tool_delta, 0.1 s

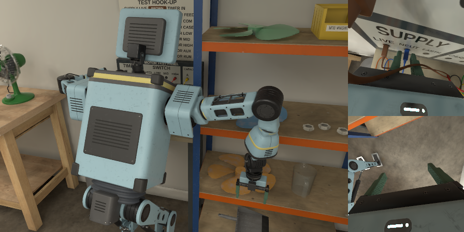R 330 898 965, 1 100 -1, 93 -1 -37, 110. L -302 675 1745, 19 76 63, 96 -1 -29, 24. Base. Camera 1611, -1 44 90, 100 3 0

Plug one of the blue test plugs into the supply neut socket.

R500500500 L499500476500500500500 B500500500
